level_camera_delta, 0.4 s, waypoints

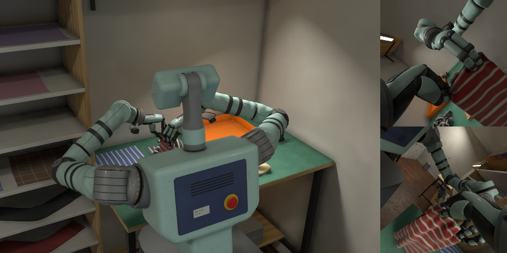R -45 752 1392, -22 97 -13, -85 -26 -47, 0, tips 13 46 103, 18 56 105, 4 57 105. L -85 753 1462, 37 91 20, -80 42 -44, 0, tips 13 -24 104, 18 -35 103, 4 -35 104. Base. Camera 1013, 1 44 90, 100 -2 0

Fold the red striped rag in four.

R500500500t502511494i499490497m500497499 L500500500t502485495i498507497m500502499 B500500500
